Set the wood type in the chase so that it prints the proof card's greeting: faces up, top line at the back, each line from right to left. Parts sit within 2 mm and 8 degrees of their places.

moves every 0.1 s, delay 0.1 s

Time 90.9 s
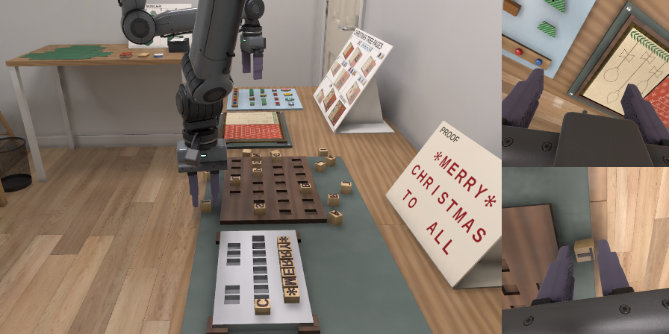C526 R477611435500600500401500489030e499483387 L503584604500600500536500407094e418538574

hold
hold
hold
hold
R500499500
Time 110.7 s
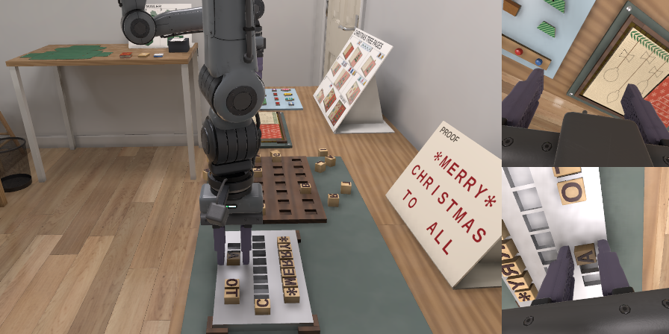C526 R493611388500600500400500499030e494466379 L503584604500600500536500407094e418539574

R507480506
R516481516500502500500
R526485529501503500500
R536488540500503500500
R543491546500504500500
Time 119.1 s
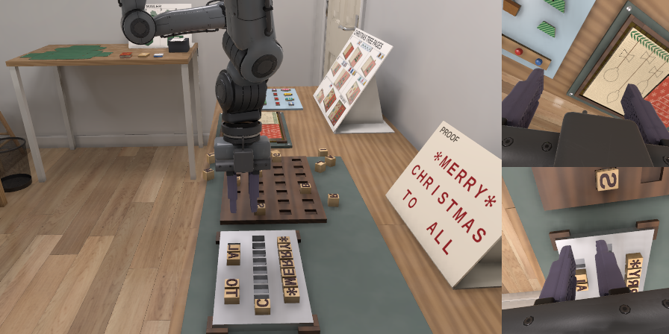C526 R498600415500599488600500508026e496466381 L503584604500600500536500407094e418538574

R514495559490494499500
R516496559490494498500e534561547
R514498560490494499500e544559568
R513499556491494499500e554540581
R511499541493495498500e553512576
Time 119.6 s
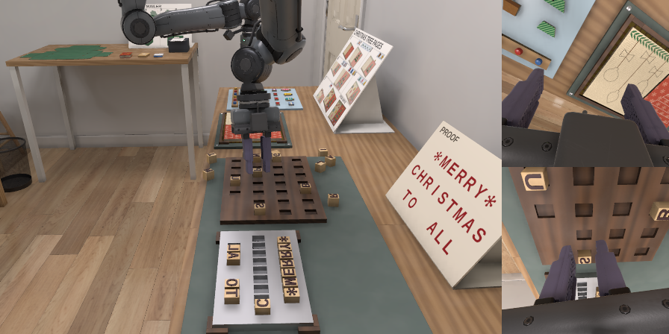C526 R505598447505596472598500520026e512495402 L503584604500600500536500407094e418538574

R509499526494497498500e545495566
R507500521494498499500e534492560
R506501524495498499500e526493557
R507501533494497499500e521493569
R511501544492495499500e516491586
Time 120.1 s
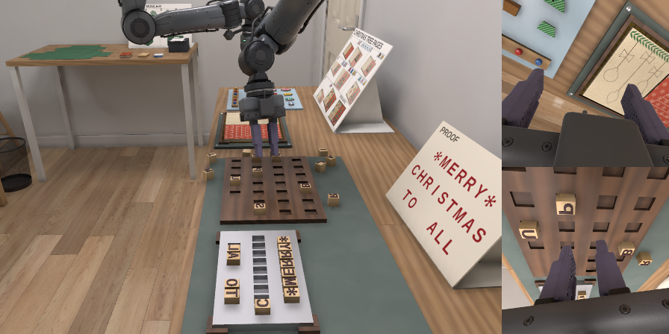C526 R511597465511592463596499526026e534496438 L503584604500600500536500407094e418538574

R513502555491494498500e506488596
R513505558491494497500e492488597
R511507553492495497500e482488587
R510509543494496497500e477493566
R507511529496497498500e479502540
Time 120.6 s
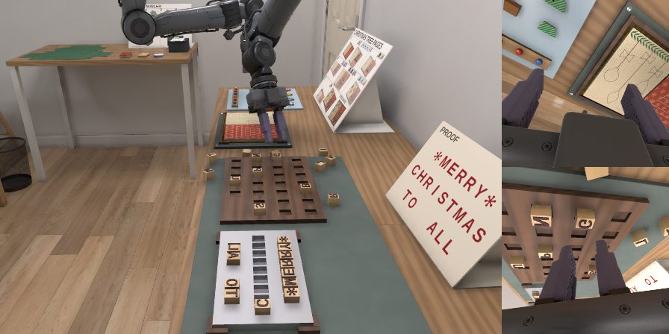C526 R517600492519584450593500536026e535490487 L503584604500600500536500407094e418539574

R503512514
R501510505499499500500
hold
R499502501
hold
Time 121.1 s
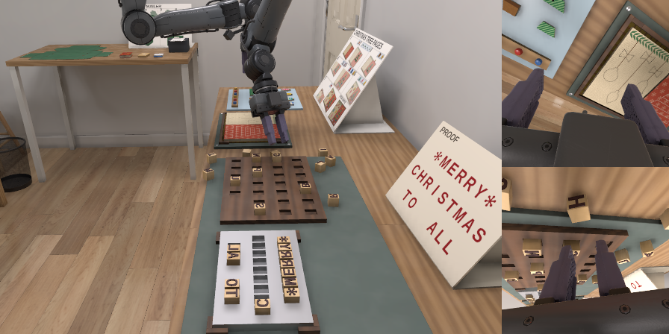C526 R520605501522582447592500539026e528492498 L503584604500600500536500407094e418539574

hold
R502493499501505500504
R504486497503512501500
R508485493505522501500
R511488490507533501500
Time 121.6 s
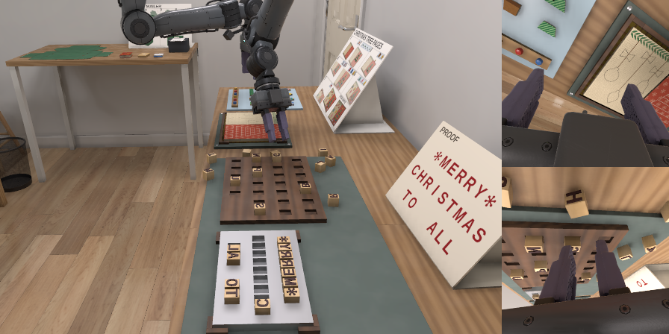C526 R520602500517583447595500531026e531490495 L503584604500600500536500407094e418539574

R513492489509541501500
R515494488510545499500
R515497488510547497500
R515499488510547496500
R515500488509547494500
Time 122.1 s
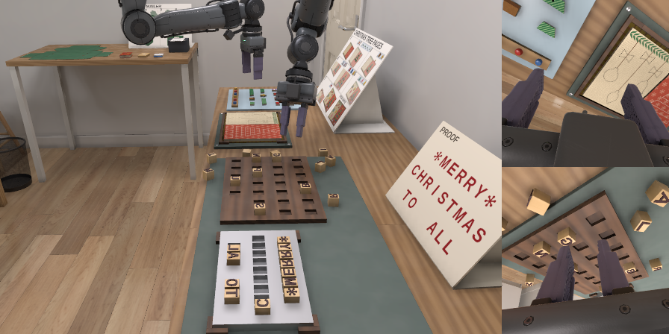C526 R527597494483591463590499456030e542485467 L503584604500600500536500407094e418539573

R515501488508547492500
R515502488506547491500
R515503487504547490500e489499451
R515505488502547490500
R514506489501546490500
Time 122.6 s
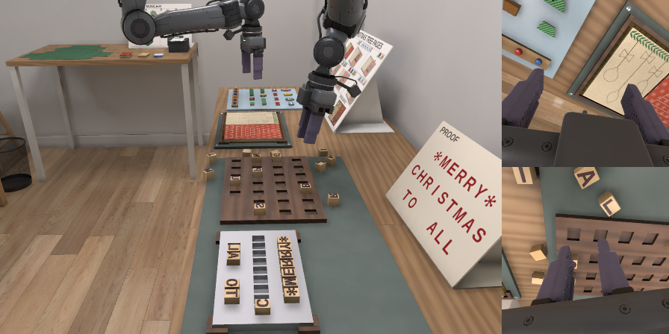C526 R536598487479598495521499402030e540484435 L503584604500600500536500407094e418539573

R514508488499546490500
R514510488497544490500
R512512491496536492500
R509513494497528495500
R505513497498517497500
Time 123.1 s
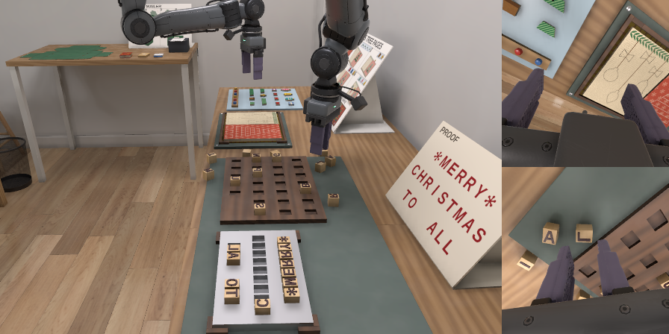C526 R543603481497600502442500418030e533488422 L503584604500600500536500407094e418538574

R502512497499507498500e500505505
R501508499
R500503500500500500500
hold
hold
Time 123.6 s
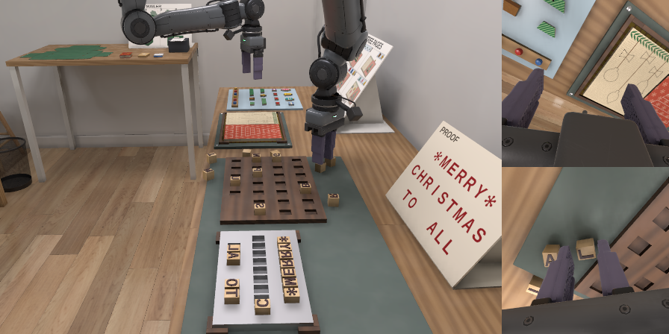C526 R545608480500600500430500429030e532490424 L503584604500600500536500407094e418538574

R500499500
hold
R501503500
R500509500
R499511500
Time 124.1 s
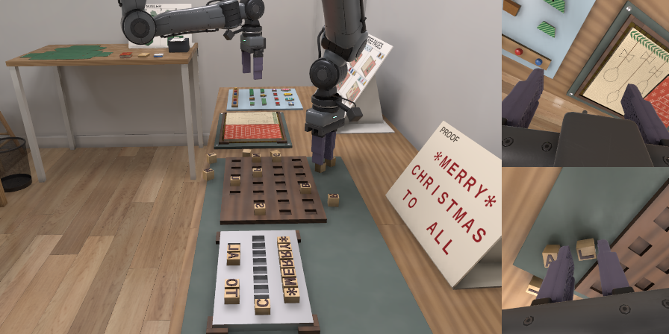C526 R545609480500600500430500429030e532491424 L503584604500600500536500407094e418538574

R500509499
R501505500500501500482
hold
R500501500500500500500
R500500500
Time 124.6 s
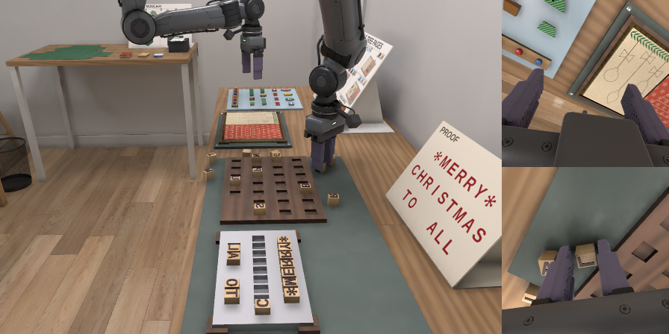C526 R545612480500600500429500429030e532493426 L503584604500600500536500407094e418538574

hold
hold
R500494500
R500482500
R499475497500498500500
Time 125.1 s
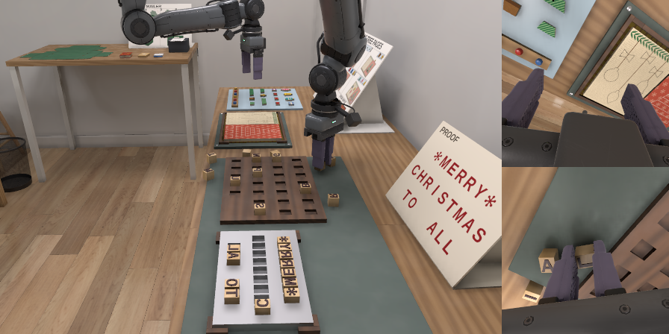C526 R545610480500600500429500429021e532492425 L503584604500600500536500407094e418538574

R495477491499493500500
R487482480499484500500
R478486466500472500500
R471489454500462500500
R467492448500456500500e479475459
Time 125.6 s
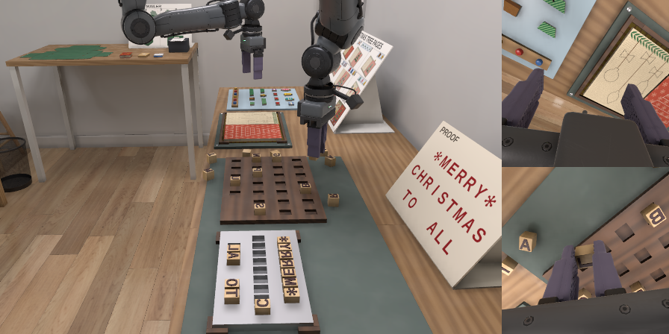C526 R538599469500600500456500410021e529484414 L503584604500600500536500407094e418538574

R465495446500454501500
R464497444500454501500
R464498444500454500500
R466499446501454500500
R467501448500454500500
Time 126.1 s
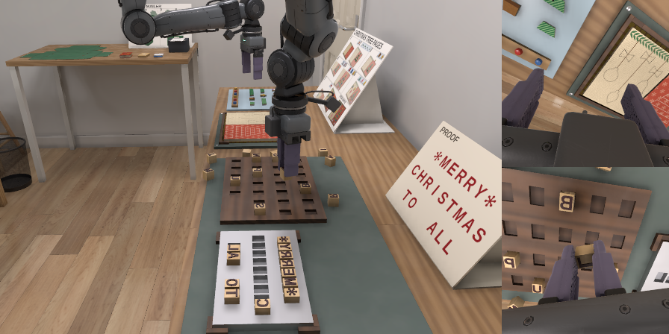C526 R518597439500600500540500408021e513471391 L503584604500600500536500407094e418539573

R466502448500455500500
R465503447500455500500
R466505446500455500500
R469507451500458500500
R476509462500466500500
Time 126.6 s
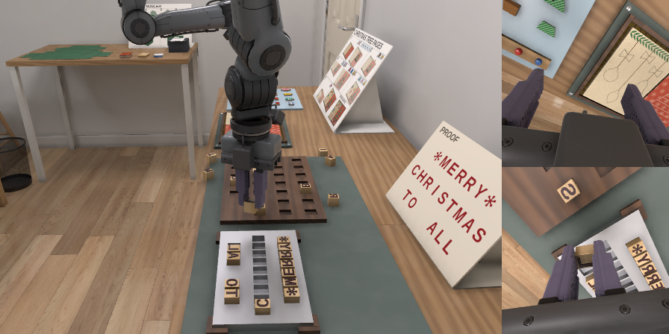C526 R499599410500600500595500470021e495460379 L503584604500600500536500407094e418539573

R484510474500476500500
R491511485500487500500
R496509494500495500500
R498505499
hold
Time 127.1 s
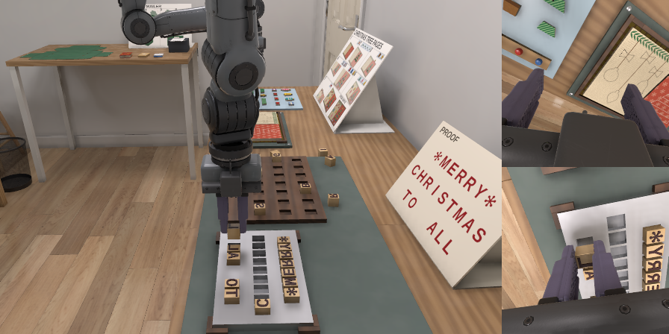C526 R493604400500600500600500500021e494461379 L503584604500600500536500407094e418539574

hold
R501500500500499500500
hold
R500500500
R500502500
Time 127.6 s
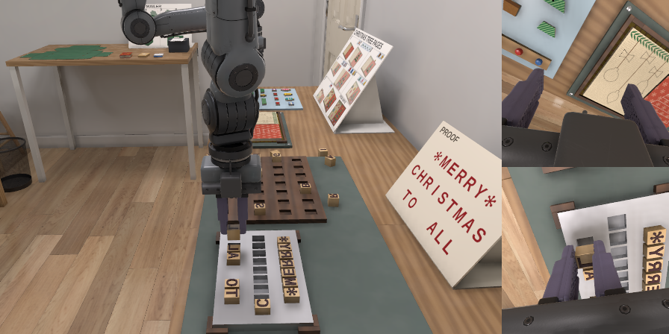C526 R493604400500600500600500501021e494461379 L503584604500600500536500407094e418539574

R500509500
R500513501
R500512501
R500509500
R500508499
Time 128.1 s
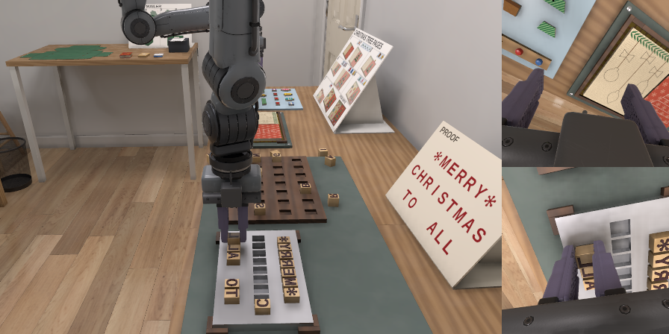C526 R493609400500600500600500501021e497465381 L503584604500600500536500407094e418539574

R500506500e500505501
hold
hold
hold
hold
R500500500500500500510
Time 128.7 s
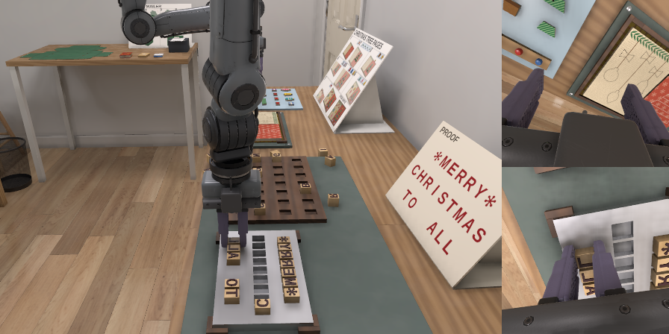C526 R493611400500600500600500501021e498467382 L503584604500600500536500407094e418539574

R500500500500500500509
hold
hold
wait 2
R500497500
R500489500
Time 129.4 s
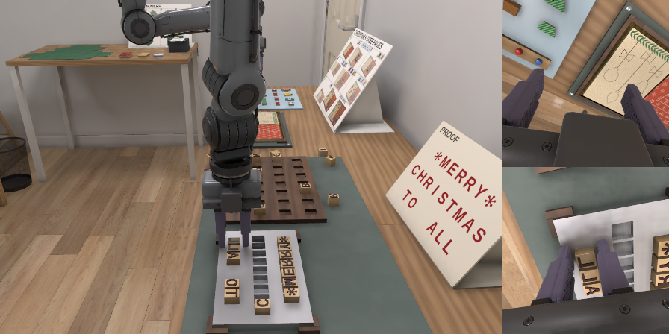C526 R493611400500600500600500501030e498467382 L503584604500600500536500407094e418539574

R502480503500504500500
R507473510500511500500
R514469520500519500500
R519467531500529501500
R523466538500536501500
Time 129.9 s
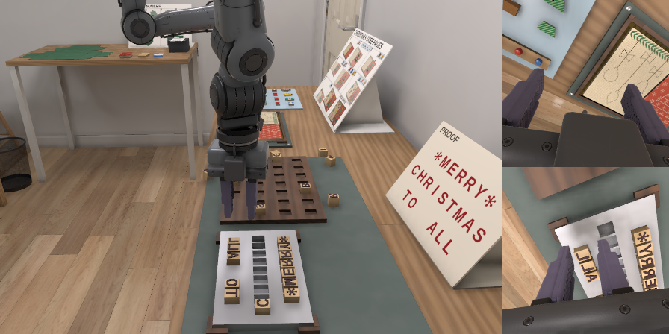C526 R497597406500600500598500479030e493458378 L503584604500600500536500407094e418539574

R525467541500538500500
R526469542500539500500
R527470543500539500500
R527471544500538500500
R526472543500535500500
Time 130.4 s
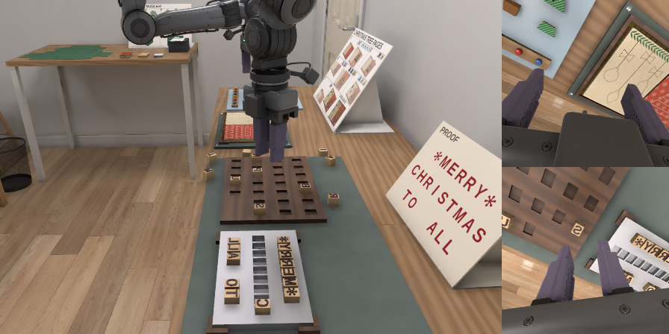C526 R511580429500600500559500419030e493455378 L503584604500600500536500407094e418539574

R523475539500530501500
R519481531500522501500
R514486522500514500500
R509491515500508500500
R505494510
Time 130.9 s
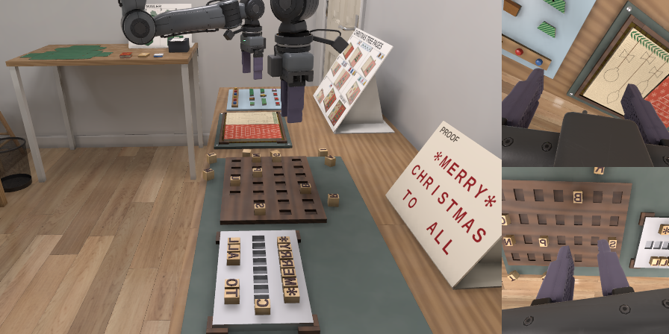C526 R522568446500600500520500402030e504461383 L503584604500600500536500407094e418539574

R503497505500501500500
hold
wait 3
R499501500
hold
hold
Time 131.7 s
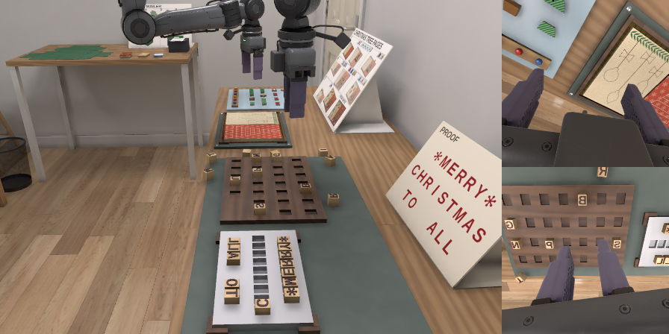C526 R523567448500600500518500402030e506462385 L503584604500600500536500407094e418539574

hold
R499504510499496502500
R498509522499491504500
R497515535497480508500e542525536
R495520543495469511500e554531556
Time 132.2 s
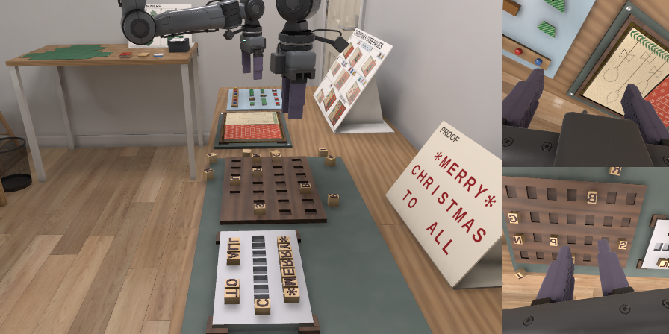C526 R522570454496600499528500404030e511466389 L503584604500600500536500407094e418539574

R497521547492462512500
R495521546490460513500
R495520543488461511500e541522594
R495520540487463509500e531513601
R497519538487465506500e519505604
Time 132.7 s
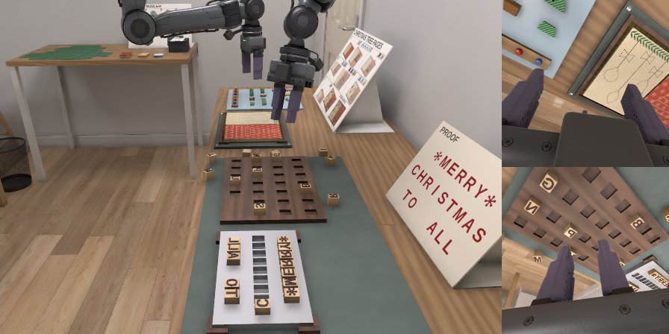C526 R520582478483595472585500447030e538483429 L503584604500600500536500407094e418539574

R496519536487465504500e505502605
R497520535486465503500e490502604
R496522535486466501500e473507600
R496523534487466499500e459511591
R496523530489470498500e452515574
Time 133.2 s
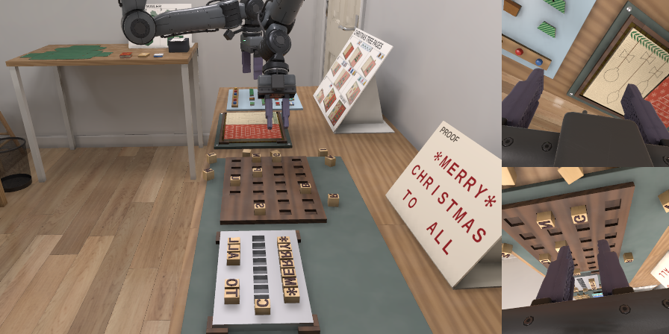C526 R518594497506582443600500510030e538486485 L503584604500600500536500407094e418539574

R496523525491476497500e452520552
R498520516494484497500
R498516508498492499500
R500510502500497500500
R500504500
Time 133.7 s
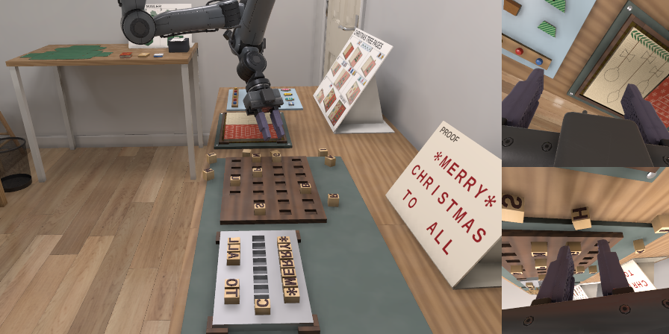C526 R517604507527574439591500541030e517494510 L503584604500600500536500407094e418538574

hold
hold
R500502499
R500509500
R499517501500501500500e488517497
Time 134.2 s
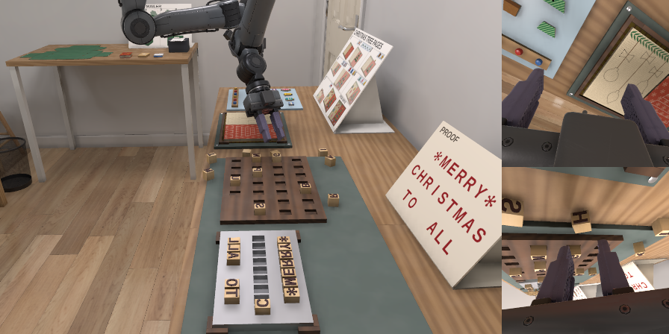C526 R517605507528574439591500541030e516495510 L503584604500600500536500407094e418538574

R499519502e487521495
R499517500e488518495
R500513500e490514496
R500509500500500499482e492510497
R500505500
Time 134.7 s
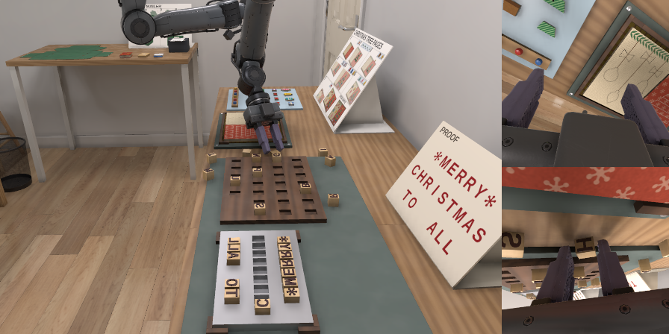C526 R517614507527574439591500540030e510504508 L503584604500600500536500407094e418538574

R500502500
hold
hold
hold
R500498500
R500489500e510489501
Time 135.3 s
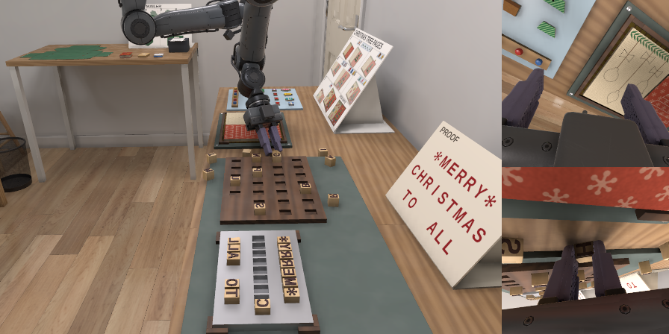C526 R517615507527574439591500541021e508506508 L503584604500600500536500407094e418539574

R500479500e517479503
R500475498501501501500e522474502
R498476494503503502500e527474496
R492481482508507504500
R486486470515512506500
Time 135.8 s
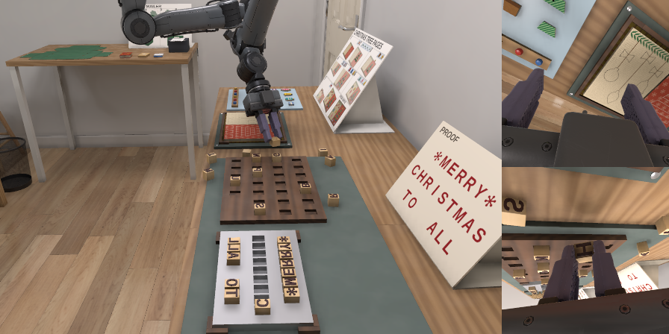C526 R516604506525577441592499538021e518495508 L503584604500600500536500407094e418538574

R483490462521517506500
R480493458524519506500e547473419
R478495459525519505500e534476413
R479497461524518504500
R480498462523518502500
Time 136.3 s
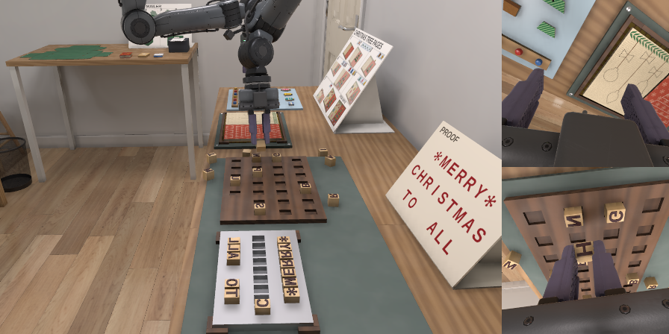C526 R506599485503596474600499507021e543482471 L503584604500600500536500407094e418538573

R482499465522516500500
R484500470519514498500
R486500474517513498500e467496411
R487501474516512498500e451499408
R486502471516512496500e440499415
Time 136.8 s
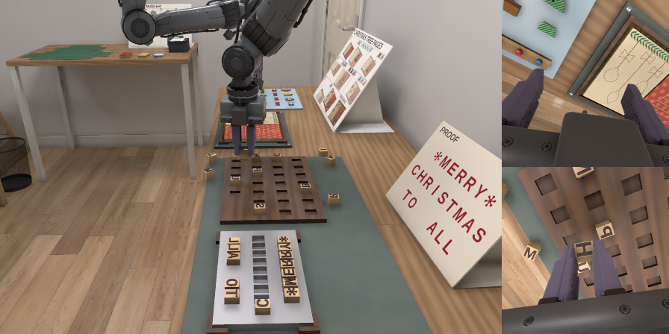C526 R496598469501600509598501479021e536477421 L503584604500600500536500407094e418538573

R486502468518514494500e436498431
R486503465518515492500e443498449
R486503461518515491500e458502469
R485505460518516489500
R484506459518516487500
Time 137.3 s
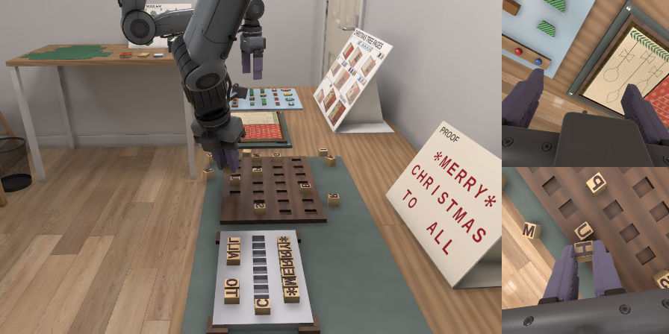C526 R488599451519590538588501453021e508477389 L503584604500600500536500407094e418539573

R481507459518516487500
R481509462517515486500
R483512469514513487500
R488516482508508492500e465537510
R494519492503504496500e474520505
